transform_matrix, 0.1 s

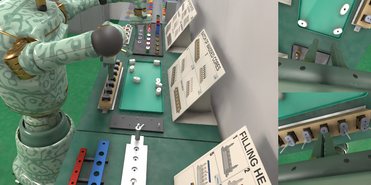R 382 -47 101, -1 -1 -100, -15 -99 1, 5. L 542 233 170, 7 -12 -99, -99 8 -8, 30. Base. Camera 411 -941 678, 10 79 -60, 100 -8 5
right matrix: 0.989 -0.145 -0.008 0.382 -0.145 -0.989 -0.011 -0.047 -0.007 0.012 -1.000 0.101; gripper: 0.005
left matrix: -0.090 -0.993 0.074 0.542 -0.990 0.081 -0.118 0.233 0.112 -0.084 -0.990 0.170; gripper: 0.030
base: 0.000 0.000 0.000

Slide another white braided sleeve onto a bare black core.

right matrix: 0.989 -0.145 -0.007 0.382 -0.145 -0.989 -0.009 -0.047 -0.005 0.010 -1.000 0.088; gripper: 0.006
left matrix: -0.090 -0.993 0.074 0.542 -0.990 0.081 -0.119 0.233 0.112 -0.084 -0.990 0.170
